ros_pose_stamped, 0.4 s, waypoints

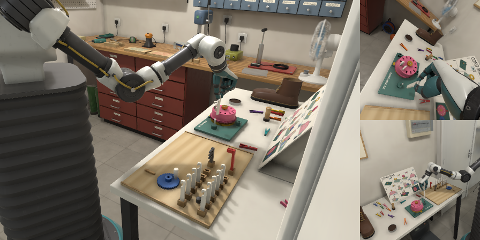R 632 -219 177, -2 -1 -100, 97 25 -2, 2, tips 15 34 124, 16 57 125, 7 45 63, -10 42 56, -22 42 51. Base. Camera -8 -953 535, 47 76 -45, 86 -51 5
pose: {position: {x: 0.6322, y: -0.2186, z: 0.1772}, orientation: {x: -0.612, y: -0.791, z: 0.007, w: 0.004}}
gripper: {position: 0.0019}
thumb: {thumb_x: 0.0154, thumb_y: 0.0343, thumb_z: 0.1239}
index: {index_x: 0.0159, index_y: 0.0569, index_z: 0.1254}
middle: {middle_x: 0.0066, middle_y: 0.0455, middle_z: 0.0631}
ring: {ring_x: -0.0098, ring_y: 0.0423, ring_z: 0.0561}
little: {little_x: -0.0220, little_y: 0.0419, little_z: 0.0510}
base: {forward: 0.0000, left: 0.0000, turn_left: 0.000}

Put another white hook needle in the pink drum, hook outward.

pose: {position: {x: 0.6842, y: -0.1756, z: 0.1692}, orientation: {x: -0.521, y: -0.853, z: 0.003, w: 0.000}}
gripper: {position: 0.0006}
thumb: {thumb_x: 0.0173, thumb_y: 0.0501, thumb_z: 0.1184}
index: {index_x: 0.0186, index_y: 0.0400, index_z: 0.1185}
middle: {middle_x: 0.0066, middle_y: 0.0455, middle_z: 0.0630}
ring: {ring_x: -0.0099, ring_y: 0.0424, ring_z: 0.0560}
little: {little_x: -0.0213, little_y: 0.0411, little_z: 0.0514}
base: {forward: -0.0001, left: 0.0000, turn_left: 0.000}
